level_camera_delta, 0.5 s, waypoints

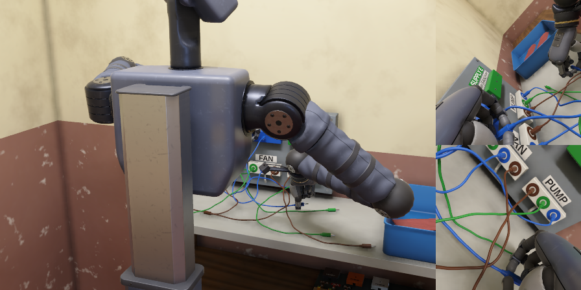R 245 625 1414, 9 100 1, 20 -3 98, 0, tips 18 36 105, 19 56 107, 7 45 62, -10 43 55, -22 42 51. L 109 471 1631, 38 93 2, -88 35 33, 0, tips 18 -36 105, 19 -56 107, 6 -45 63, -10 -43 56, -22 -42 50. Base. Camera 673, 0 28 96, 100 2 0

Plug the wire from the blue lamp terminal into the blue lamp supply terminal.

R500500500500501500500t502519489i505480482m500500500r500499500l501499501 L507500516503499499500t504480488i505519486m500500500r500501501l501501501 B500500500
